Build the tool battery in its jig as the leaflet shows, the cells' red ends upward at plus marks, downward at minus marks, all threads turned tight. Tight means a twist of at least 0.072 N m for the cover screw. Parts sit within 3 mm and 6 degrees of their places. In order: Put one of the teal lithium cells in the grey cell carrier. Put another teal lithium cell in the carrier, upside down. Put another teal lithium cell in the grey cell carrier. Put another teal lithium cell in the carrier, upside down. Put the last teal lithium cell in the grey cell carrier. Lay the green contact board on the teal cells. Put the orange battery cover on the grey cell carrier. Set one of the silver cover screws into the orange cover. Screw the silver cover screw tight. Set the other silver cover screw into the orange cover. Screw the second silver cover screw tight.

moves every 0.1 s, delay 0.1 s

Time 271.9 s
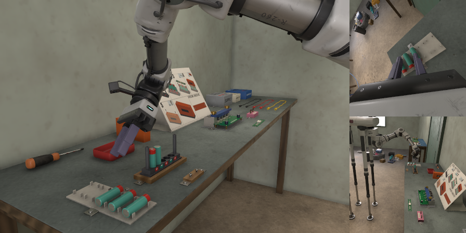C513 R468558395464572440433526570030e502471352

R494521490511479518500
R496521494509484514500
R499519498505491508500
R500515499
R500508500
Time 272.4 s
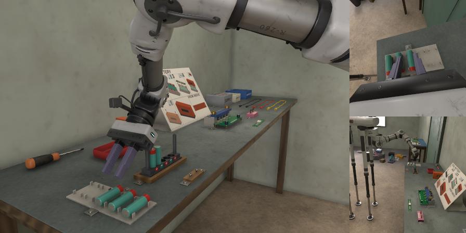C513 R467568392464571440415502553030e500478351

R500503500500500500500
hold
hold
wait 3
R499507502
R499514504501500500500
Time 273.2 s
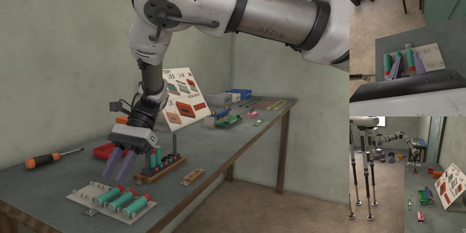C513 R467569392464571440415502553030e499479351

R499519503
R499518501
R500515501
R500510501
R500505500
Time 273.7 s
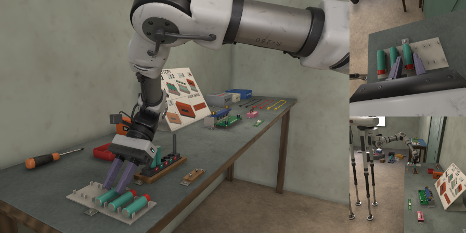C513 R466578393464572440415502553030e498484354

hold
hold
R500500500500500500480
hold
hold
hold
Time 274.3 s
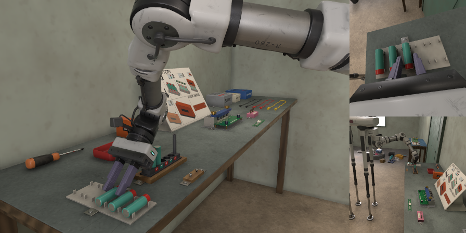C513 R466579393464572440415502553020e498485354

hold
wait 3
R500489500
R500476500499501499500
R501465502495509492500
R503461505490518485500
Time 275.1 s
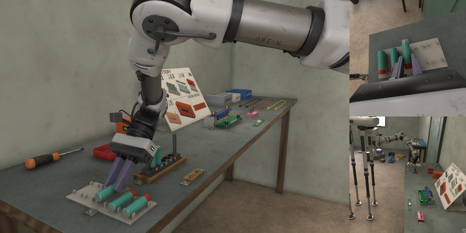C513 R466572393464572440416504554020e499479352

R506462509485526478500
R509466513482531474500
R511471517481533472500
R512476519480533472500
R513481520480533472500
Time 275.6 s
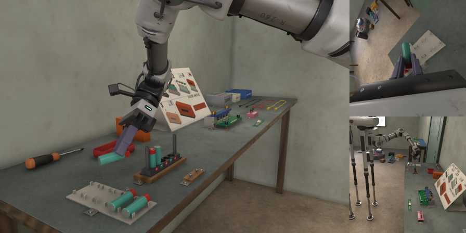C513 R470554399464571439466550579020e503468357

R513484521480533472500
R514487522480533471500
R514489522480533471500
R514490523480533471500
R515492523480533471500
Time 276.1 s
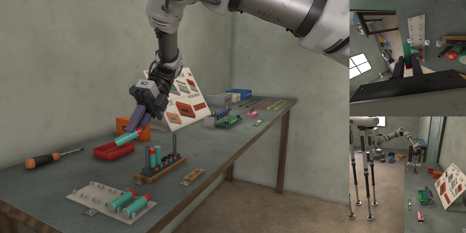C513 R477547411463569438545572553020e505467366

R516494524480532471500
R516495525480532471500
R516496525481531471500
R516498525481530472500
R516500525483527475500
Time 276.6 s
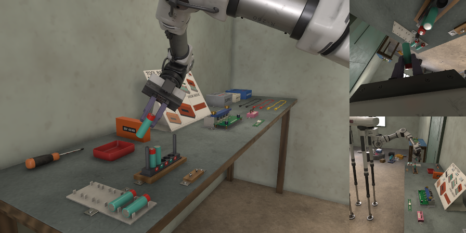C513 R486544423462567436591541490020e507469378

R515501524485523478500
R514503522488519482500
R512505519490516486500
R508508513493511490500
R505510507496506494500
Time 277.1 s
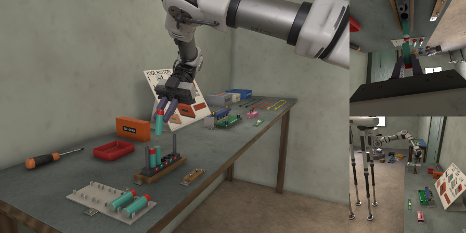C513 R493545435462566435587502450020e509474389

R502507502
hold
R500500500500500500500
hold
hold
hold
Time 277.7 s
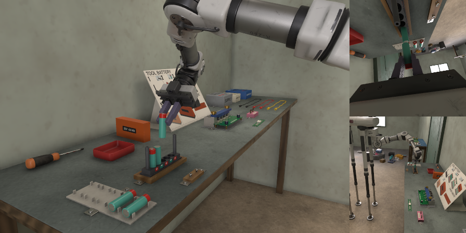C513 R494548436462566435585498447020e509475390

hold
R500506500e503498504
R499513500499500500500e505498508
R499518501498500500500e504504510
R500522501498500501500
R500525499
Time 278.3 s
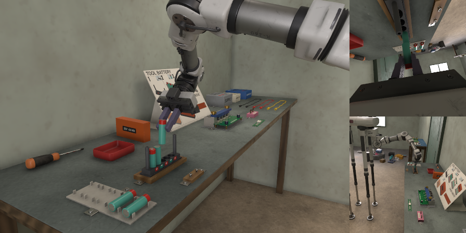C513 R494555436462564434585497448020e510477393

R499524498499500501500
R499518498
R500512499
R500507500
R500505500
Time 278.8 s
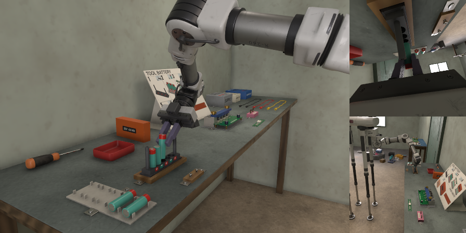C513 R494564435461563433585497448020e510483395

R500504501
R501503501
R501502502
R501502501
R500503500503500498500
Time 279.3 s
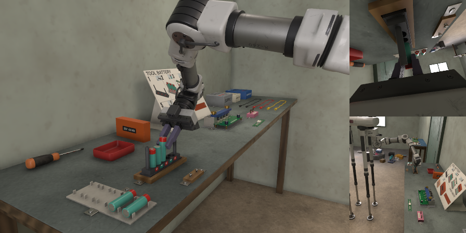C513 R494566436461563433585497448020e510484396

R499503498505500497500
R499502497506500496500
R498503497505500497500
R499502498503500498500
hold
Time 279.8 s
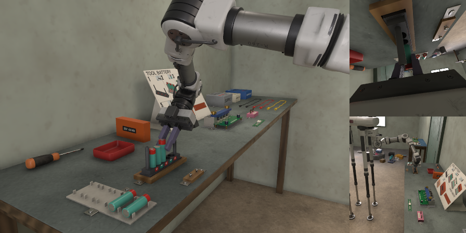C513 R494567435465571439585497448020e507483390

R500500500500500500500
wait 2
R500503500
R500507499
R500508499
R500507499500500500510
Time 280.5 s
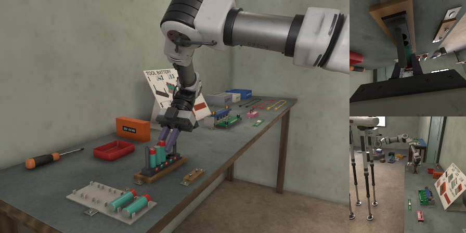C513 R494569435465571439585497448020e507484391

hold
R500502500
hold
hold
R500500500
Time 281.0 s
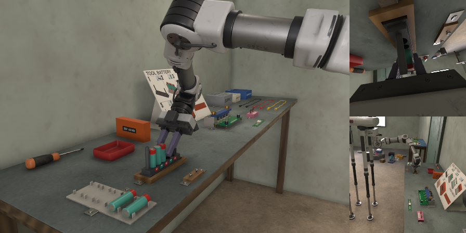C513 R494571435465571439585497448030e507485391

R500498500
R500489500
R500478499501500499500
R498469494505500497500
R495466487510500493500
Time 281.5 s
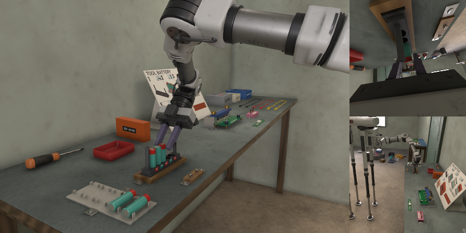C513 R493562434466574441585497447030e507479387

R491470477516500489500
R487478468521500486500e485483419
R486486464524499485500e484505407
R487492465524499484500e489522406
R487496467524500484500e498527413
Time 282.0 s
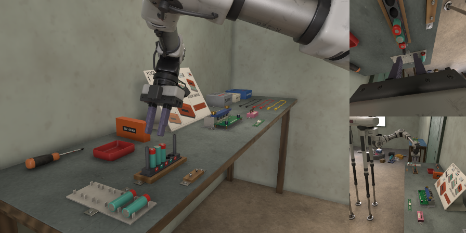C513 R487551419487596475585497447030e500475345

R487499468524500485500
R487501468524500485500
R487503468524500484500
R486506468524499484500
R486508468524499485500
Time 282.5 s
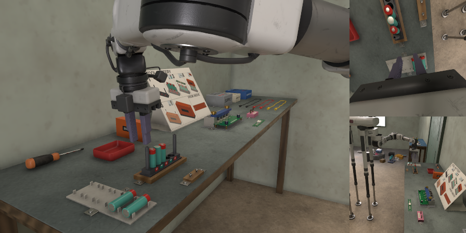C513 R480551402515597520585498447030e508493307

R487511468523500486500
R488515469522500486500
R489519473519500488500
R491522478516500490500
R494524485513500492500
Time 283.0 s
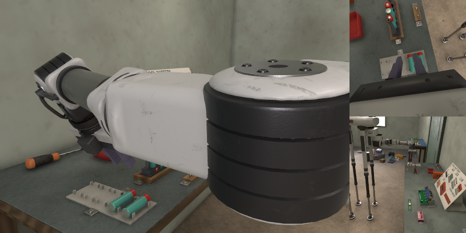C513 R473558387535576555585500447030e519518293

R497524491509500494500
R499520496504500497500
R500514499501500499500
R500508500
hold
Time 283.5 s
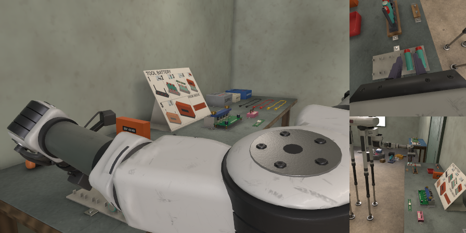C513 R473567385539569561585500447030e521526293

hold
hold
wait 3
R499507500
R498514501
R498518501
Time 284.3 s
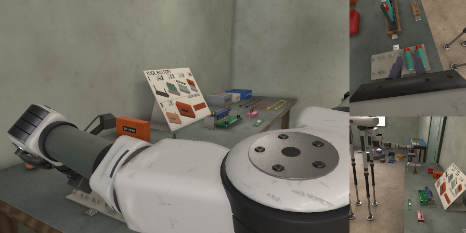C513 R472570385539569561585500447030e521527294

R499517500500501500500
R500514500
R500510500
R500505500
R500502500
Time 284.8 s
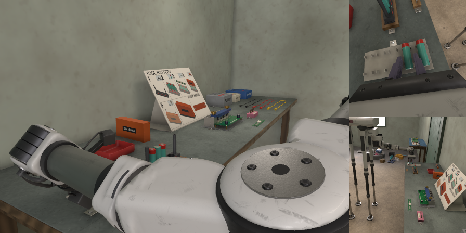C513 R472577385539569561584500446030e521530295

hold
R500500500500500500480
hold
hold
hold
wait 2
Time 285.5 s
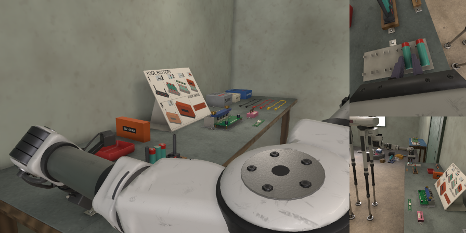C513 R472577385539569561584500446020e521530295

hold
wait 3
R500489500
R500476501499500501500
R501465503495500503500
R503459506490500506500
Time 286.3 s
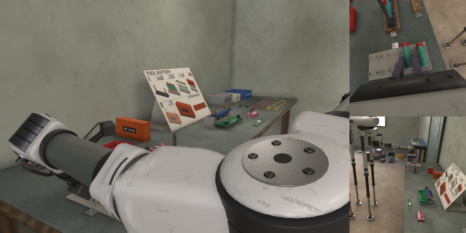C513 R472568385538572559584500446020e520525294

R507457515483500510500
R510460523478500514500
R513466529476500515500
R514473532476500515500
R514480533476501516500
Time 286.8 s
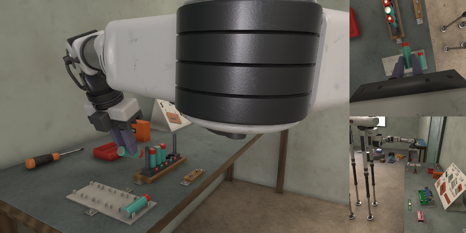C513 R478549397518595525584498446020e510496303

R514484533476501516500
R514487533476500516500
R514489534475499516500
R515492535475499516500
R515493536476500516500
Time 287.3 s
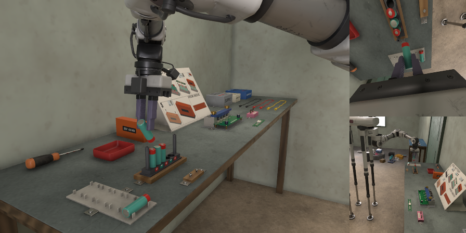C513 R486544415489597478585497447020e502473339

R516495537477500515500
R516497537477500515500
R516500536480500514500
R515502535483501511500
R513504530487501508500
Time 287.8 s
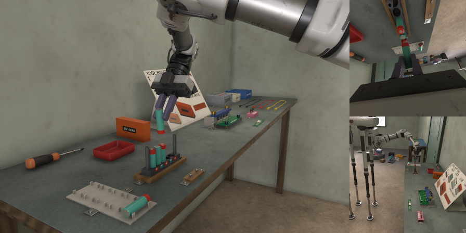C513 R494543434467576443585497447020e507471381

R511507524490500507500e517509544
R506509514494500504500e514503530
R503509507497500502500e510499517
R500506502
hold
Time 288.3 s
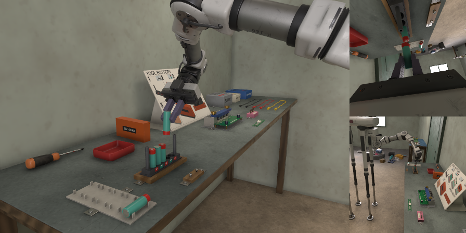C513 R497548441462566435585498448020e513474395

hold
R501500500
hold
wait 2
R500506500499501500500
R501513500498501500500
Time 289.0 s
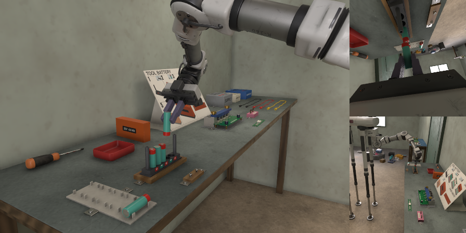C513 R497549441462566435585497447020e512474395

R501520500498500500500
R500524500498500501500
R499525499
R499523498499500501500
R499517499
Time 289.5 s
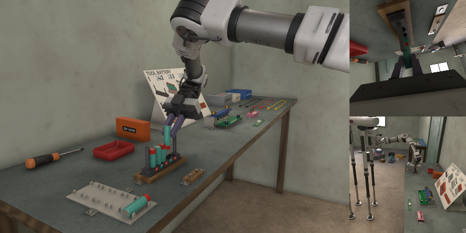C513 R497561440461564433585496447020e512482398

R500512499
R500508499
R500506500
R500504501
R501503502
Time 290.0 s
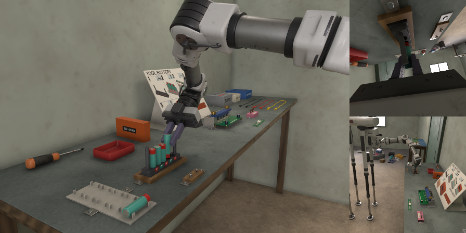C513 R497565440461564433585496447020e512485399

R501502502
R501502501
R500502500502500498500
R500503498505500497500
R499504497506500496500
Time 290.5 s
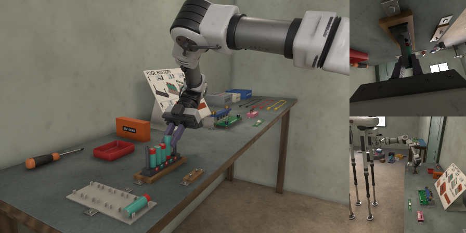C513 R497566440462566435585497447020e511485398

R499504497506500496500
R499503498
R500501499501500499500
R500500500
hold
R500500500
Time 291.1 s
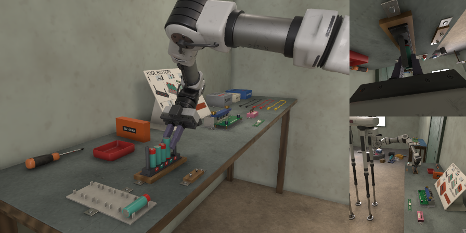C513 R497567440465571439585496447020e509484395

R500503500
R500506499
R500508499
R500507499500500500510
R500505499
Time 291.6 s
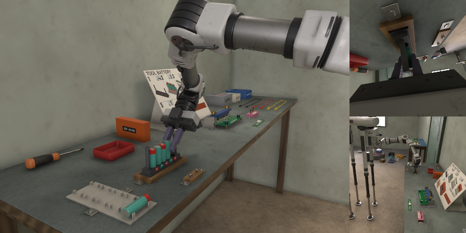C513 R497570440465571439585497447020e509485395

hold
hold
hold
hold
R500497501
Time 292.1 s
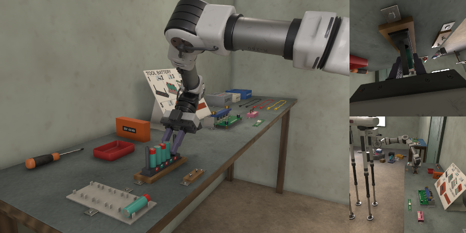C513 R497571439465571439585496447030e509486395

R500488501
R500476500501499501500
R499465495505491507500
R497459488509482515500
R495462478514473522500
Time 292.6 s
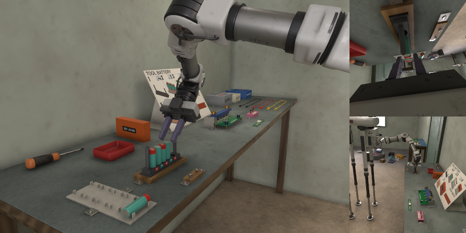C513 R496557438465571439591509459030e509477391

R493469470517468527500
R492478465518465529500
R492485465518465529500
R492491465518465529500e494489467
R492495466518465529500e493494467
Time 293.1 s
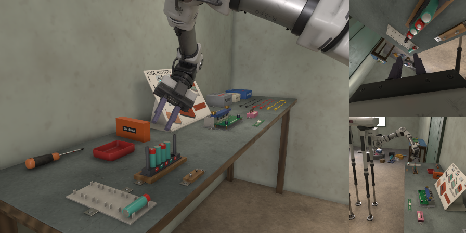C513 R492546420464572440577559525030e508464374

R491499466518465529500e495495469
R492500466518465529500e494500467
R493502467518465530500e495501468
R492506467518465530500e496501470
R492509467518465529500e494508468
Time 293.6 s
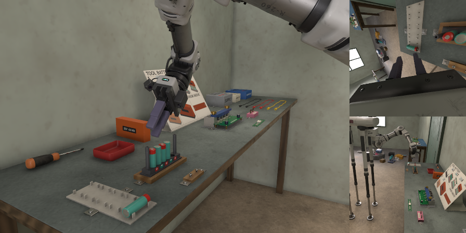C513 R488546403464571440505566575030e505463357

R492512466519465529500e495509467
R492516467518466529500e498505473
R493519469517467528500e498507477
R494524473515471525500e497510481
R495528478514474521500
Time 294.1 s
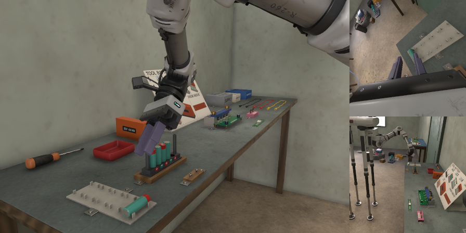C513 R484555386464571440433525570030e504467342

R497529486511479517500
R498527492508484514500
R499523497505491508500
R500517499
hold
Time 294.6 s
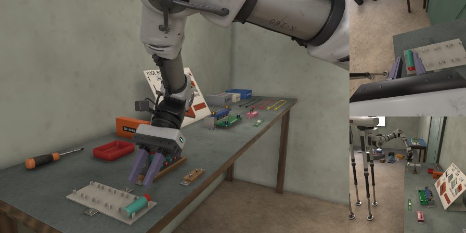C513 R483568382464572440415501552030e501476341

R501502500
hold
hold
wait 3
R499508501
R498515502
